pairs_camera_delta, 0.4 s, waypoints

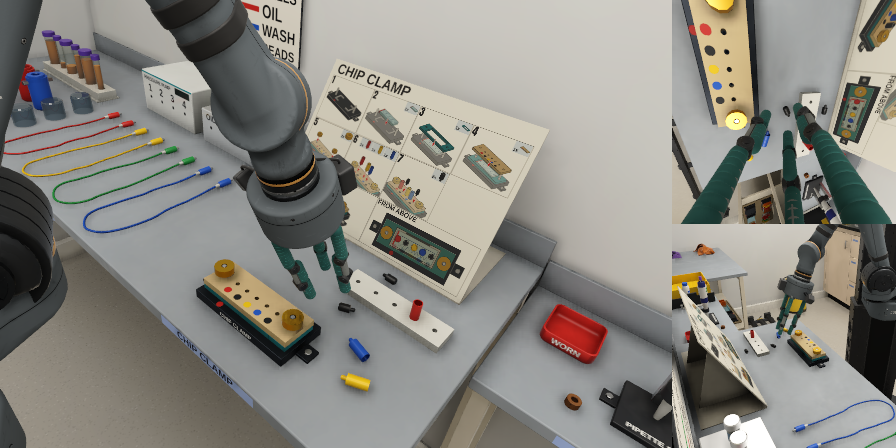R -15 76 630, 17 62 76, -9 -76 64, 42. Base. Camera 502, 10 -81 -57

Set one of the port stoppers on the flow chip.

position x=+16 y=+0 z=+18 rotation rx=-12.0 ry=-33.5 rz=-22.1
